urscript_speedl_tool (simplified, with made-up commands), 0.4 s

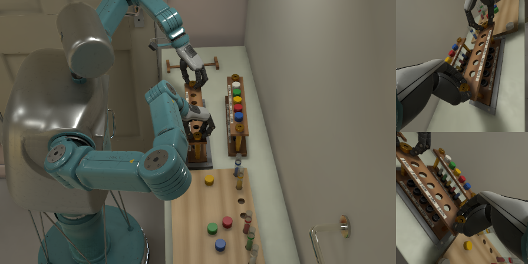R -1 945 913, -1 100 1, 94 0 34, 19, tips 17 32 123, 22 64 125, 4 67 125. L -15 944 1156, 0 100 1, -80 -1 60, 20, tips 17 -30 123, 21 -65 125, 4 -65 125. Base. Camera 1066, 0 72 70, 100 0 0

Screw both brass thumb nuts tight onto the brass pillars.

right: speedl(in_tool([0.000, 0.001, 0.001, 0.00, 0.00, 1.83]), a=5)
right: rq_move(242)
right: set_thumb([-0.001, -0.012, 0.005])
right: set_index([0.002, 0.010, 0.006])
right: set_middle([-0.001, 0.003, 0.000])
left: speedl(in_tool([-0.001, 0.002, -0.001, 0.00, -0.01, 1.87]), a=5)
left: rq_move(241)
left: set_thumb([-0.002, 0.009, 0.004])
left: set_index([0.002, -0.005, 0.002])
left: set_middle([0.000, 0.000, 0.000])
set_base([0.000, 0.000, 0.000])
